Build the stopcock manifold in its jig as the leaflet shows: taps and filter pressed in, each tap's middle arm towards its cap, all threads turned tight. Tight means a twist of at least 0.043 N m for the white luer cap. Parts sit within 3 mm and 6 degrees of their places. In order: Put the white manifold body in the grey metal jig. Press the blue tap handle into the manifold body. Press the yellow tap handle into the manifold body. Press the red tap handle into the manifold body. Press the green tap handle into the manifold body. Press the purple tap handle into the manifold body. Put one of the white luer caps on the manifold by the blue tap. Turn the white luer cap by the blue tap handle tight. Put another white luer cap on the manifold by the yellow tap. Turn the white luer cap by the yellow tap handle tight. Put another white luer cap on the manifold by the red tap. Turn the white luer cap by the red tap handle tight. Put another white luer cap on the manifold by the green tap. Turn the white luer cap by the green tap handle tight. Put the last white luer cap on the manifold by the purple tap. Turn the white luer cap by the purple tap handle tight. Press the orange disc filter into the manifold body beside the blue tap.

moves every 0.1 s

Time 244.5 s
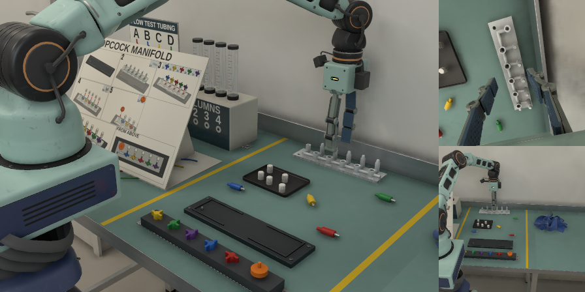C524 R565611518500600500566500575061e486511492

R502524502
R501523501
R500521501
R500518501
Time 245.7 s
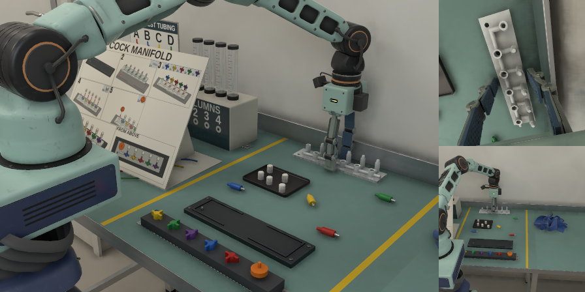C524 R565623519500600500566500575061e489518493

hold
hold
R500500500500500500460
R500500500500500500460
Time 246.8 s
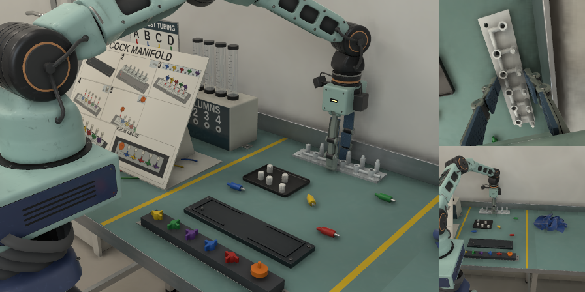C524 R565623519500600500566500575049e489518493

R500491500
R500481500
R498472498
R495471494
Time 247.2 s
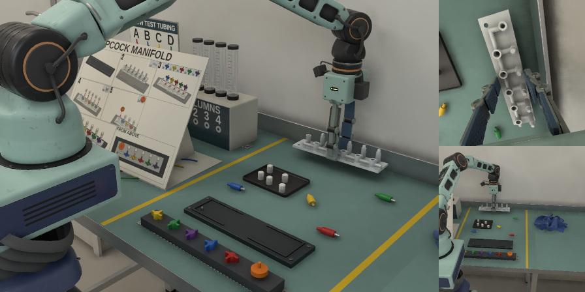C524 R565614518500600500566500575049e487514492

R486475483
R477483471499501500500
R471488465
R470490464499501501500
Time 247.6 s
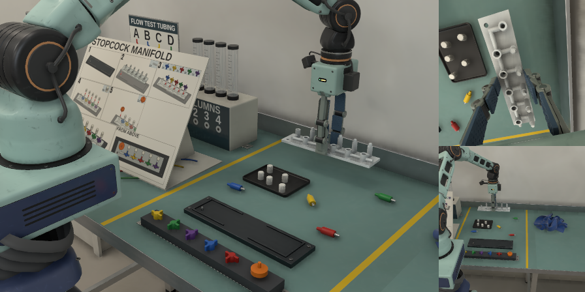C524 R554607506501600500567499574049e480498490

R470491462
R470492463500502501500
R471492465e482474489
R474493468499501501500e484479490
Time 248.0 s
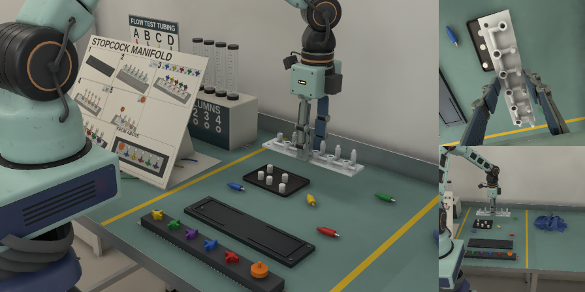C524 R542604491501600501569499573049e471484484

R480495476
R487496484499501501500
R494497493
R498499498
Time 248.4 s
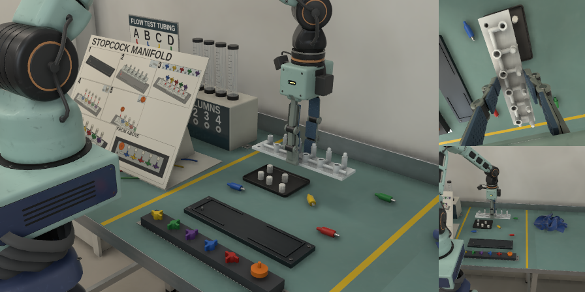C524 R537602485500600500569501572049e468479481

hold
hold
B496501500
B485504500
B469507500
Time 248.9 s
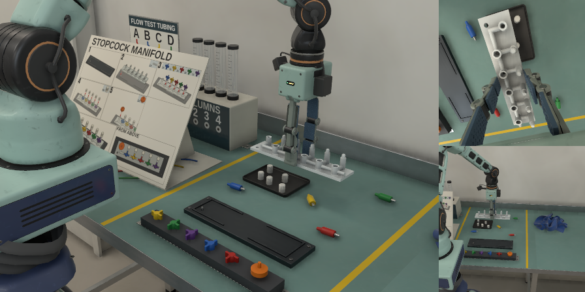C524 R535603484499600499569501572049e466479479

B456510500
B449512499
B448513499
B452511500
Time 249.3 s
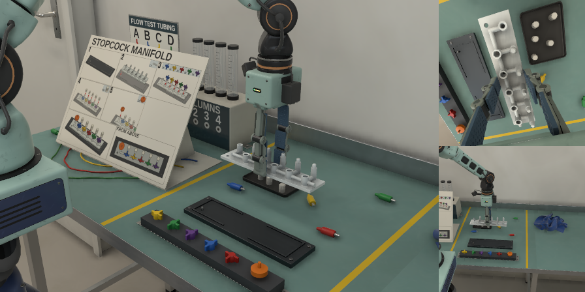C524 R517603471500600499569501572049e448479468

B461509500
R501500500 B477505500
hold
hold
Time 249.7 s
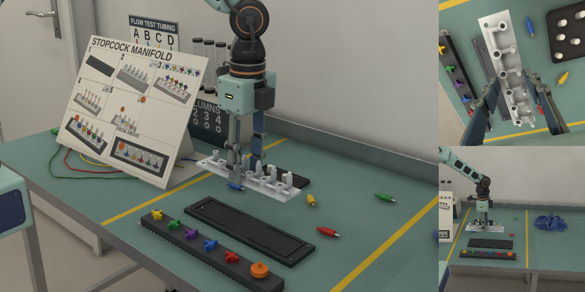C524 R507602464500600500569500572049e438479461

R501504494 B500500500
R499508485
R498512477
R500516474501500500500
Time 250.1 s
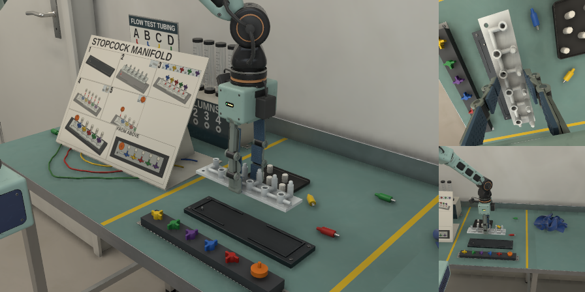C524 R507606459500600499569501572049e441479459

R500520476
R499521480
R499520490
R500515496
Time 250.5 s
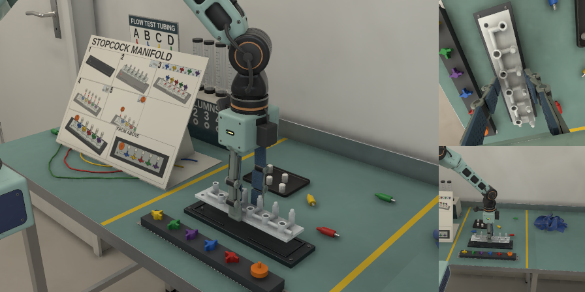C524 R507615451499600500569500572049e446482456

R500509499
hold
hold
hold
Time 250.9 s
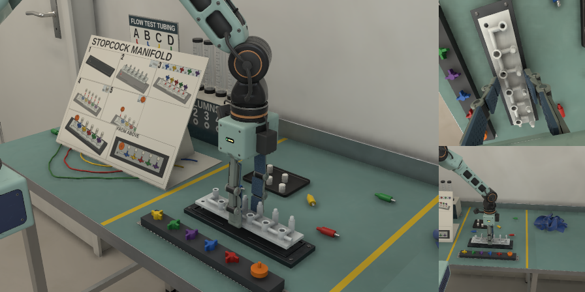C524 R507617451500600500569500572049e448483457

R500502500501499499500
R499504500502499498500
R499505499502499498500
R500504500502500498500
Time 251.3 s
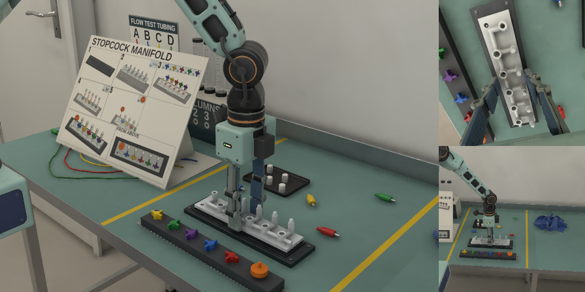C524 R507619451502600502568497573049e448483455

R500503502502500499500
R499502504
R499502504
R500503502
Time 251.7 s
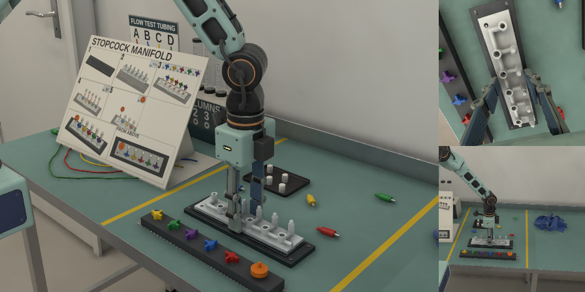C524 R507619451502600504568496574049e449483454

R501503499
R502503497500503500500
R501503495
R500503495
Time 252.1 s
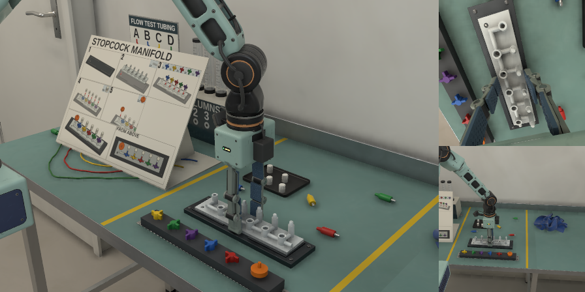C524 R507620450503600504569495573049e449483454

R499503495498502502500
R499503496497501503500
R500503499496500503500
R500502501497500502500
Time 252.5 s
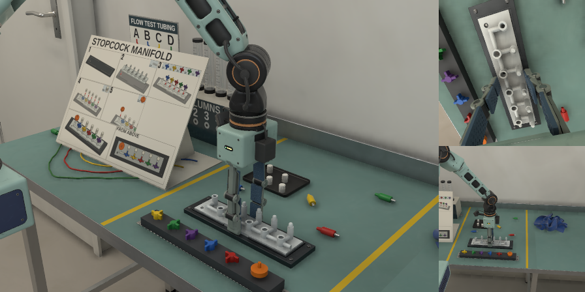C524 R507620450499600500569500572049e449484456

R501502501
R501501502
hold
hold
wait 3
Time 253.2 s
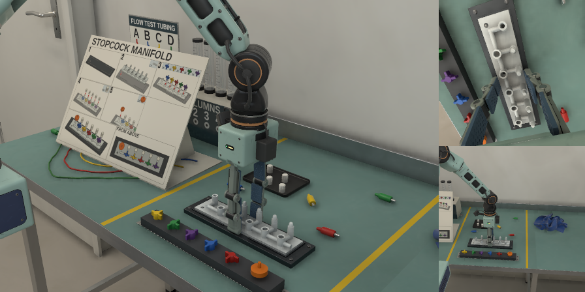C524 R507620450499600500569501572049e449485457

hold
R501501501500500499504
hold
R501500501500499499510
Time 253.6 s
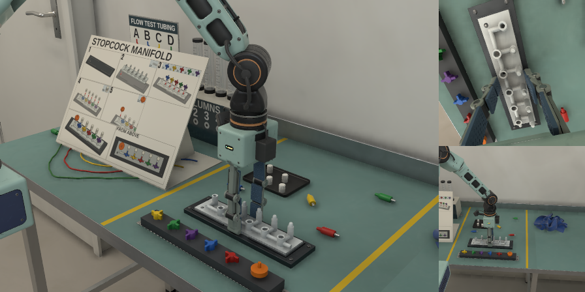C524 R507620451499600500569500572051e449485457

R501500501500499500508
R499500500500500500509
hold
R500499500
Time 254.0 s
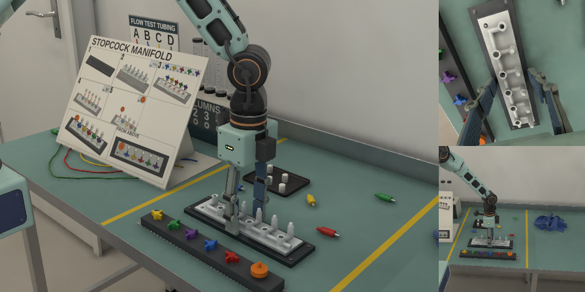C524 R507620451500600500569500573064e449485457

hold
hold
hold
R500491500
R499482499500499500496
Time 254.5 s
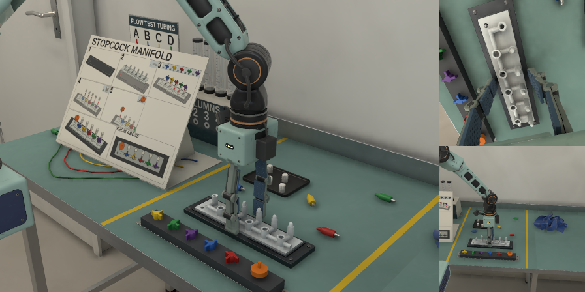C524 R507619451500600500569500572064e448484456

R496476495500495500500
R492476488500488500485
R484485476500476500500
R477497467500466500484
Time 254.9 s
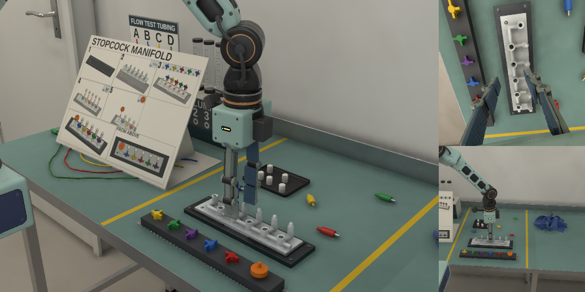C524 R503610445500600500553500585049e443476450

R475502465500464501500
R476502467500466501491
R482501474500473500500
R488501482500481500500
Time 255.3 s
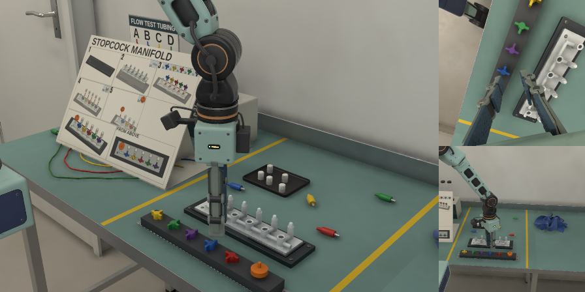C524 R494610431500600501507499600034e442470438

R494501492499490500500
hold
R500500500
R500500500500501501500
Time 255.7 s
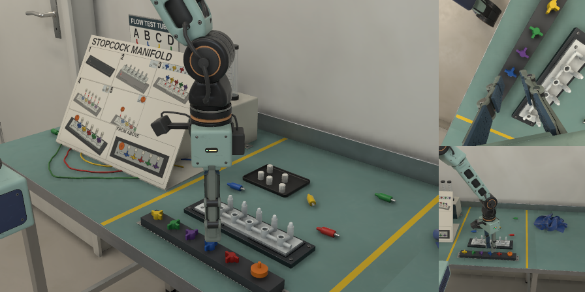C524 R492611429500600500498500600034e441469436

R500500500
hold
R500501500
R500507499
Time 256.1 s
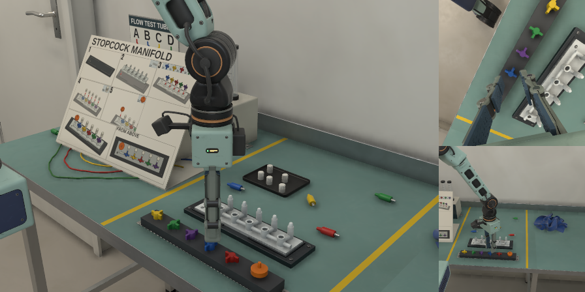C524 R492611429500600500499500600034e442469436

R499513499500499500500
R499515499
R499514500
R500509500
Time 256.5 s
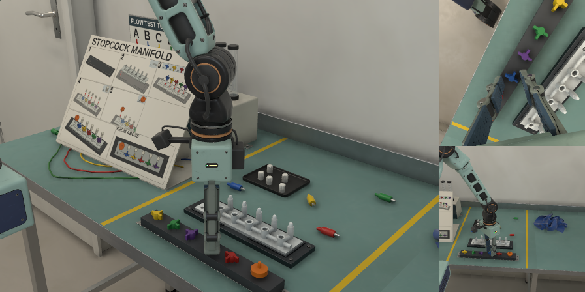C524 R492617429500600500498500600034e446472436

hold
hold
R499499500500500500466
hold
R500500500
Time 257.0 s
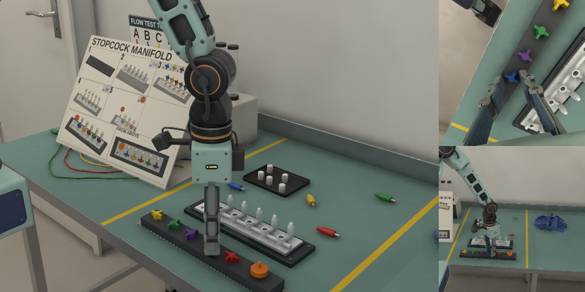C524 R492617429500600500498500600028e446472436

hold
hold
hold
hold
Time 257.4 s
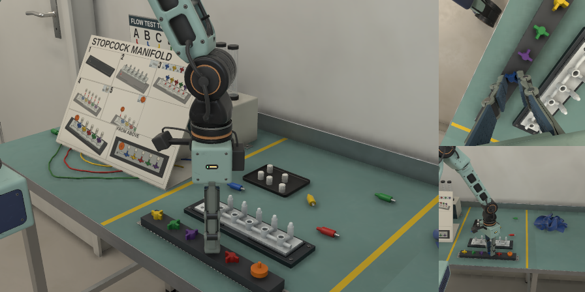C524 R492617429500600500498500600021e446472436

hold
R500490500
R500479501500502500500
R501472507500511500500
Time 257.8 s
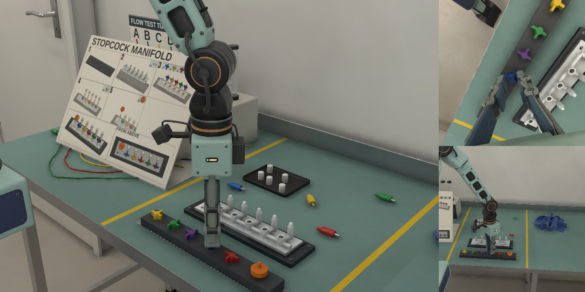C524 R492613429500600500499500600021e443470436

R502474516500522500500
R504484527499537500500
R505495534499549500500
R506500538500554500500e492512539
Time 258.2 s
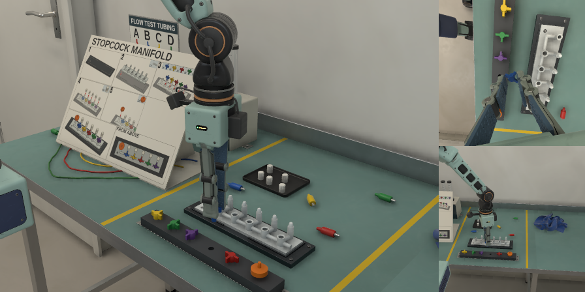C524 R493605439500600500548501588021e436469445

R506500539500556499500e491514539
R505501536500554499500e491514535
R504504531500549500500
R503508521500540500500
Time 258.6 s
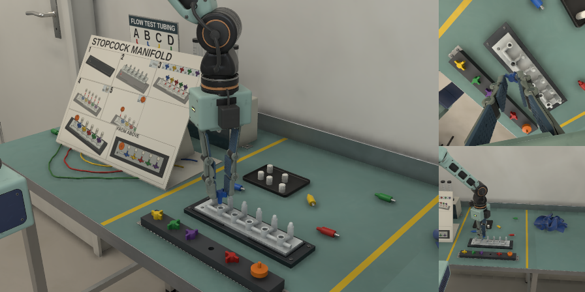C524 R495606455499600500596501527021e432475461

R502511510500527499500
R501508502501514499500
R500503500501505500500
R500500500500501500500
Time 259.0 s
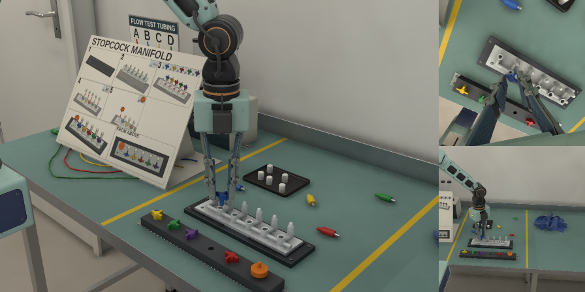C524 R496609457500600500600500502021e433478465

R500500500
hold
hold
R499506500
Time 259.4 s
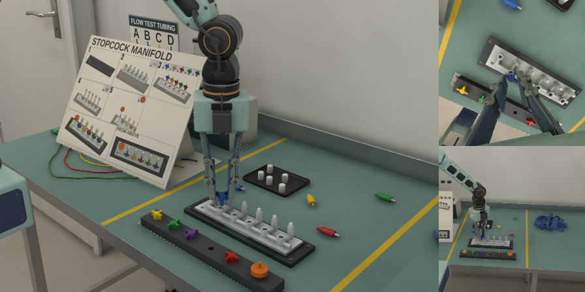C524 R496609458500600500600500502021e433478465

R498511500
R499513500
R500511500
R500507500
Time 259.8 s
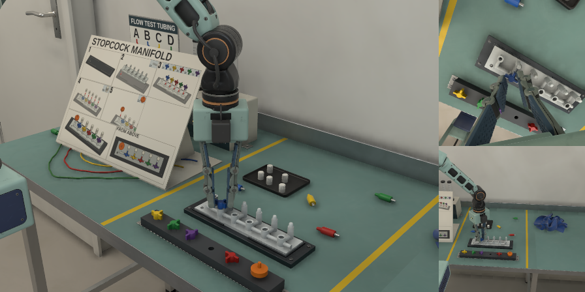C524 R495614458500600500600500502021e435481466

hold
hold
R500505500
R500507500
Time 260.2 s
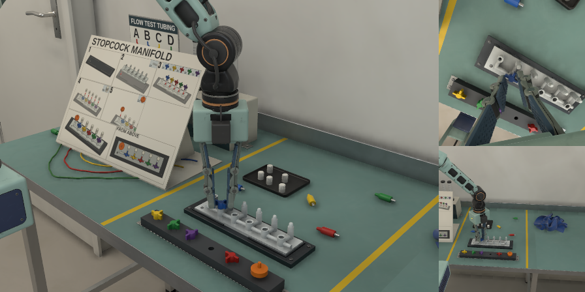C524 R495614458500600500600500502021e435481466

R500509500
R500510500
R500511500
hold
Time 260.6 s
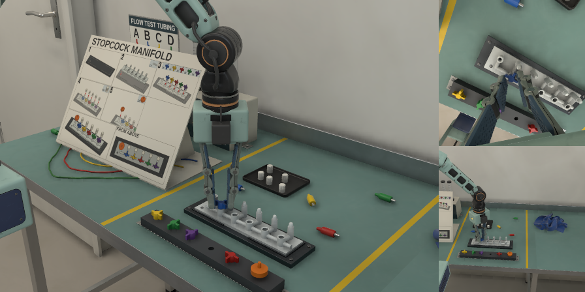C524 R495614458500600501600500502021e436481466

hold
R500511500
R500513500
hold
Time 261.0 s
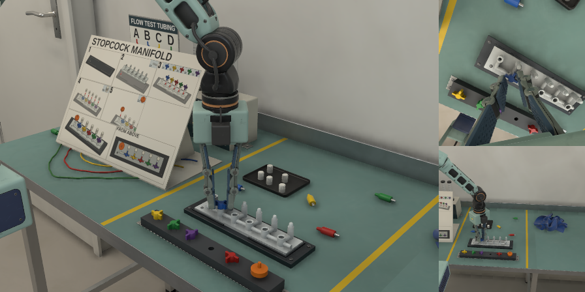C524 R495614458500600501600500502021e436481465

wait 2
R500507500
R500502500
R500501500
R500501500499500500511
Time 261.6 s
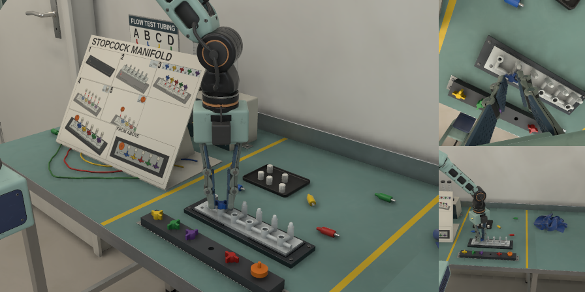C524 R495614458500600501600500502021e435481466

hold
hold
hold
hold
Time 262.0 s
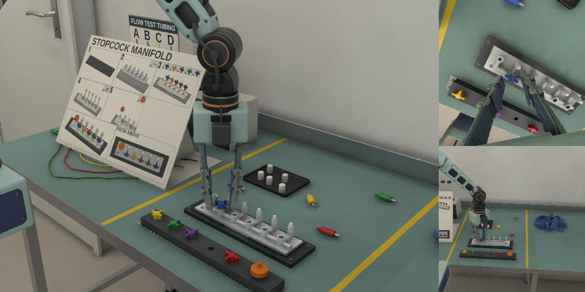C524 R495614458500600500600500502032e435481466

hold
R500491500
R498483499
R486483498
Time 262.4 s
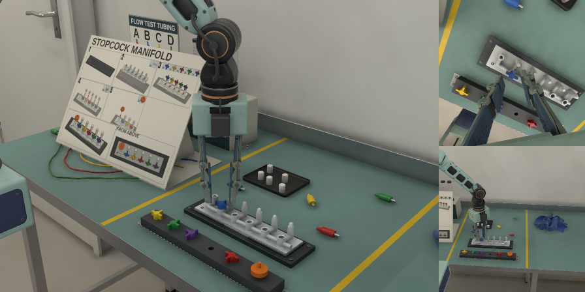C524 R494610457500600500600500502032e433479465

R473488496
R462496495
R456503494500499500500
R456506493
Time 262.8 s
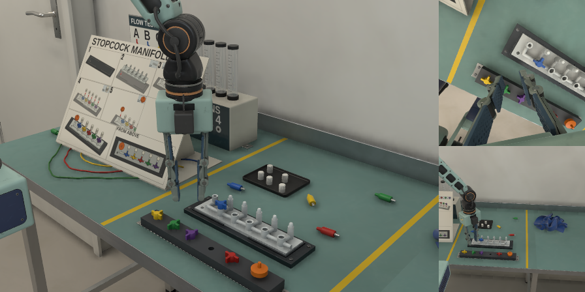C524 R478609455501600500600499503032e424471461

R459506493
R468505495
R479503497
R489502499
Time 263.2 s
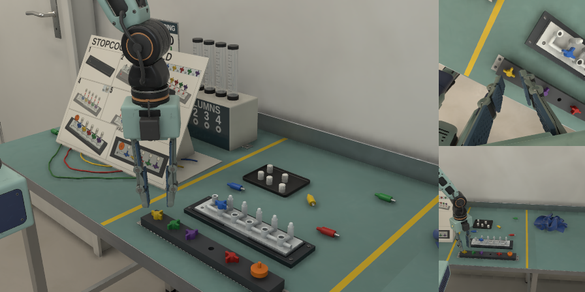C524 R466610453501600500600499503032e418467457

hold
hold
hold
hold
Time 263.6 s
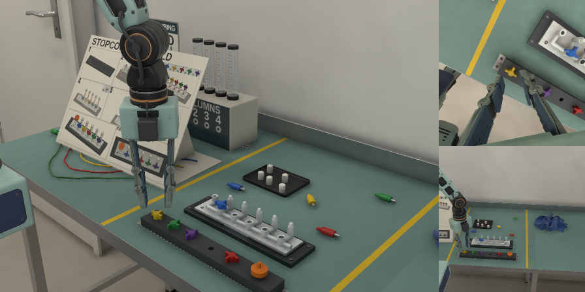C524 R465611453500600500600500503032e418467457

R500507501
R499514502500501500500
R500515502
R500513501
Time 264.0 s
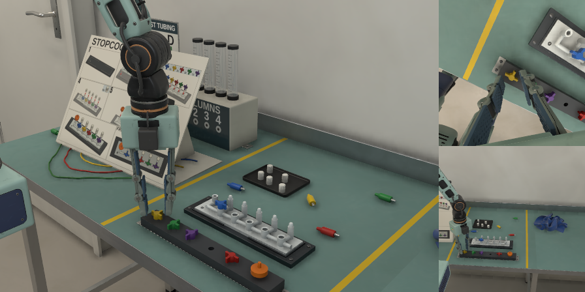C524 R465616454500600500600500502032e421469459

R500508500
hold
hold
hold
R500500500500500500468
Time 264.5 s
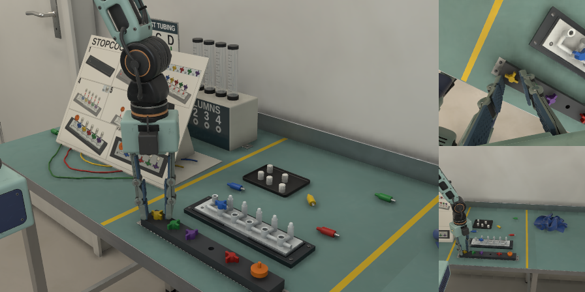C524 R465617454500600500600500502032e423470460

hold
hold
hold
hold
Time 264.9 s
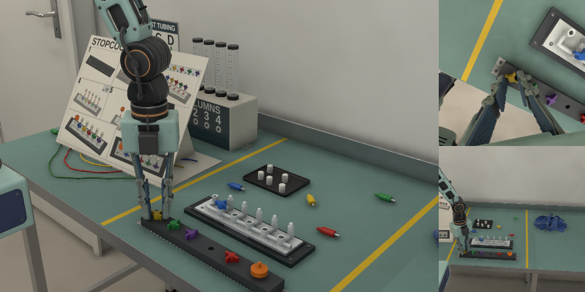C524 R465617454500600500600500502022e423470460

hold
hold
hold
hold
hold
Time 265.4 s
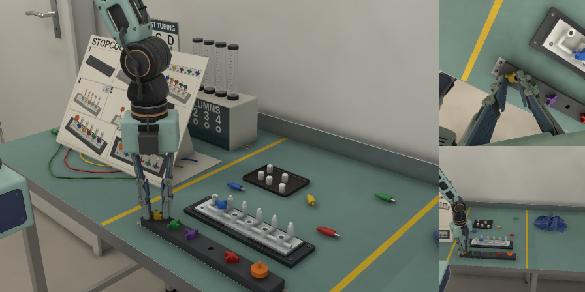C524 R465617454500600500600500502021e423470460

R500490500
R501480500
R506474499
R515474499
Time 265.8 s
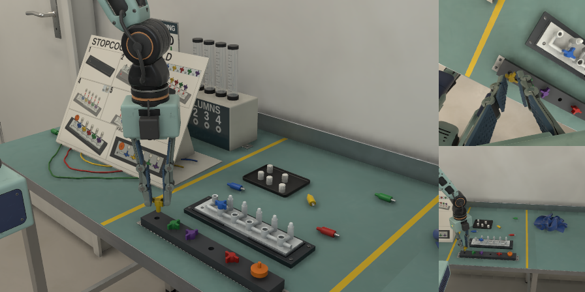C524 R467608454501600500600499502021e418467457

R531483499
R544494498
R551500497500499501500
R551500497
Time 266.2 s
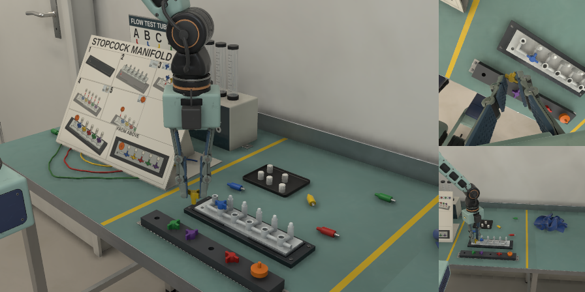C524 R486605453499600500600501503021e425470459

R548501497
R543502497
R529507498e519516507
R515512499e513513506
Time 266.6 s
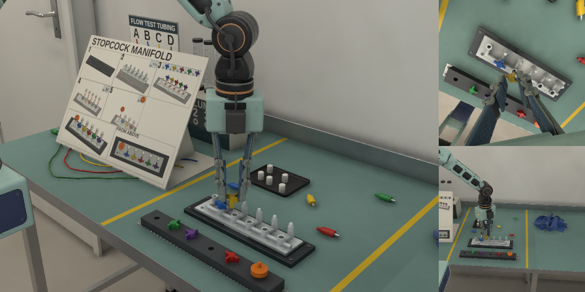C524 R501608451499600500600501503021e437479462

R505510501
hold
hold
hold
hold
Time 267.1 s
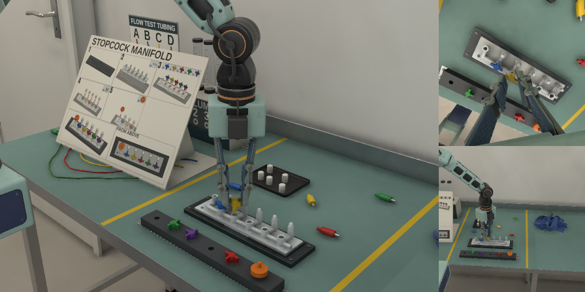C524 R502609452500600500600500503021e438480463

R500505499
R500511498500499500500
R500513499
R500511500
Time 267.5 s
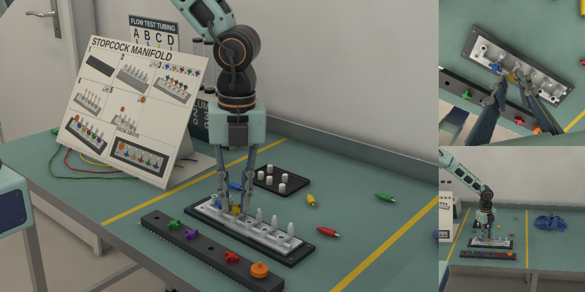C524 R502613451499600500600501504021e440482463

R500506500
hold
hold
R500506500
R500509500
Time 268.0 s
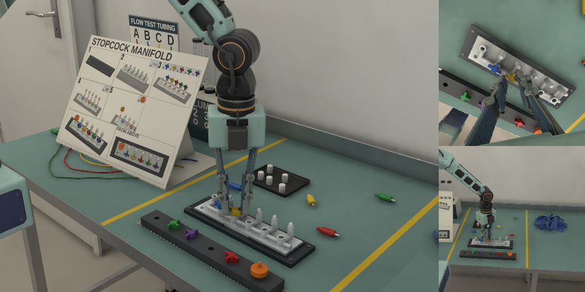C524 R502614451500600501600500504021e441483463

R500510500
R500511500499500500500
R500512500
hold
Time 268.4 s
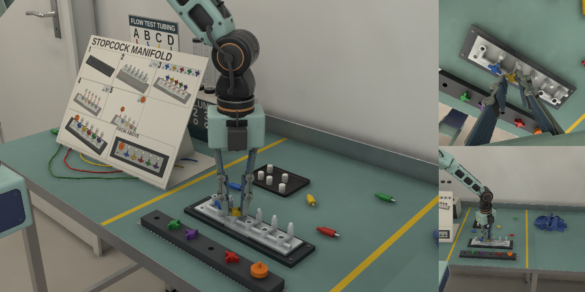C524 R502614451500600501600500504021e441483463

hold
R500506500
R500502500
R500501500
